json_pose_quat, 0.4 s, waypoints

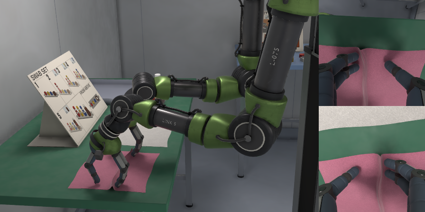R 488 -185 20, 3 -1 -100, -98 18 -3, 47, tips 0 -33 145, 12 31 146, -12 31 146. L 520 10 21, 3 0 -100, 98 -19 3, 47, tips 0 33 146, 12 -32 146, -12 -31 146. Base. Camera 336 1028 595, 2 -94 -33, -100 -1 -4
{"right": {"position": [0.488, -0.185, 0.020], "rotation": [0.009, -0.638, 0.770, -0.011], "gripper": 0.047, "thumb": [0.000, -0.033, 0.145], "index": [0.012, 0.031, 0.146], "middle": [-0.012, 0.031, 0.146]}, "left": {"position": [0.520, 0.010, 0.021], "rotation": [0.010, 0.772, 0.636, 0.009], "gripper": 0.047, "thumb": [0.000, 0.033, 0.146], "index": [0.012, -0.032, 0.146], "middle": [-0.012, -0.031, 0.146]}, "base": [0.000, 0.000, 0.000]}

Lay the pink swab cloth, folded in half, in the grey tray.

{"right": {"position": [0.489, -0.185, 0.019], "gripper": 0.048, "index": [0.012, 0.032, 0.146], "middle": [-0.012, 0.032, 0.147]}, "left": {"position": [0.523, 0.009, 0.019], "gripper": 0.048, "index": [0.012, -0.032, 0.147], "middle": [-0.012, -0.032, 0.146]}}
